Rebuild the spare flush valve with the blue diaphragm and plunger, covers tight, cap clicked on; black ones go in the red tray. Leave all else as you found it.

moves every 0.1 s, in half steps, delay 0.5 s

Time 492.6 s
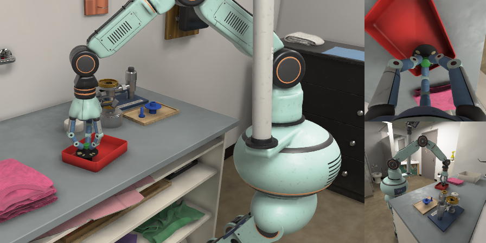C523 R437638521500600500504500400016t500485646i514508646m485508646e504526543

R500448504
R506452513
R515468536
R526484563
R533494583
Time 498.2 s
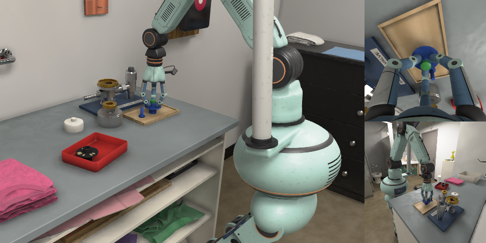C523 R479640622500600500504500400019t500483648i516509648m484509648e526511592

hold
hold
R500484500
R498464499
R491442501
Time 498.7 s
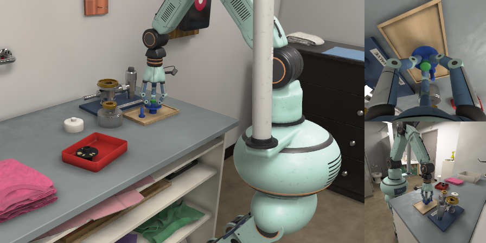C523 R479640622500600500504500400018t500483646i515508646m486508645e526511592

R481428505
R457428511
R432434518
R421444520
R416448522
R412454520
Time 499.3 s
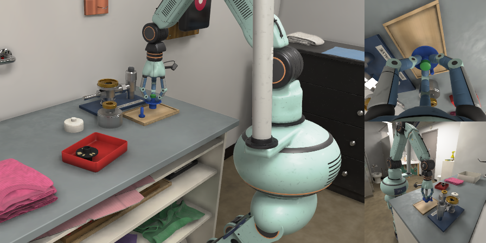C523 R478631622500600500504500400018t500483646i515508646m486508645e530507589

R409464521
R406476524
R408486525
R423498520
R445508514
